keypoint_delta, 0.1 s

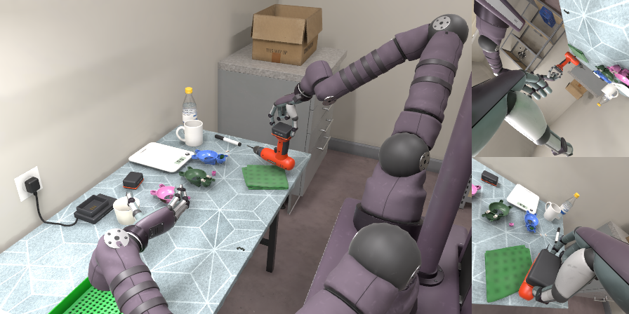R 183 625 1300, 0 100 0, -75 0 66, 40, tips 17 3 140, 15 79 140, 6 38 65, -9 37 57, -23 36 52. L -197 598 844, -24 -17 96, -96 -13 -26, 102, tips 15 17 139, 21 -100 141, 4 -100 140, -12 -101 136, -28 -103 121. Camera 1505, 1 50 87, 100 -2 0

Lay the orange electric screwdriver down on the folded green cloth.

R478517475487500510510499489t500540492i503461488m500499500r500499500l500500500 L500500500504501502495499499t500499500m500500500r500500500l500501500
